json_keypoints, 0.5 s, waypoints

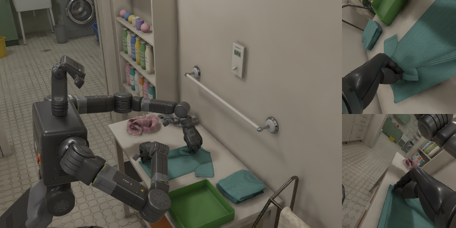R 401 21 768, -1 33 -95, 0 95 33, 0, tips 14 40 125, 21 52 126, 4 51 125, -12 47 122, -28 49 109. L 637 -27 770, 16 23 -96, 0 97 23, 0, tips 14 -41 125, 23 -52 126, 3 -50 125, -12 -47 122, -28 -49 109. Base. Camera -72 -1310 1841, 37 78 -50, 90 -44 -2
{"right": {"points": [401.4, -18.0, 881.3, 400.7, 11.7, 764.6, 400.8, 30.6, 771.2], "thumb": [14.2, 40.2, 125.2], "index": [21.0, 52.1, 126.2], "middle": [4.3, 51.2, 125.3], "ring": [-12.2, 47.1, 122.0], "little": [-27.9, 49.3, 109.2]}, "left": {"points": [617.3, -54.5, 885.1, 636.9, -17.1, 772.3, 636.9, -36.5, 767.7], "thumb": [14.1, -41.4, 125.1], "index": [22.6, -52.0, 126.2], "middle": [2.8, -49.9, 125.2], "ring": [-12.2, -46.8, 121.9], "little": [-27.8, -48.9, 109.2]}, "base": [0.0, 0.0, 0.000]}

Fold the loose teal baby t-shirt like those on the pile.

{"right": {"points": [400.8, -6.5, 886.6, 400.2, 2.0, 766.5, 400.3, 21.8, 769.5], "thumb": [17.2, 61.7, 114.7], "index": [20.0, 42.1, 121.7], "middle": [4.3, 49.8, 122.8], "ring": [-13.2, 53.1, 122.5], "little": [-28.4, 53.3, 109.7]}, "left": {"points": [620.6, -61.1, 886.7, 636.6, -36.4, 770.0, 636.6, -56.3, 767.5], "thumb": [17.1, -61.9, 115.1], "index": [20.1, -41.9, 121.2], "middle": [4.3, -49.4, 122.7], "ring": [-12.7, -51.2, 121.9], "little": [-28.8, -54.4, 109.7]}, "base": [0.1, 0.2, 0.000]}
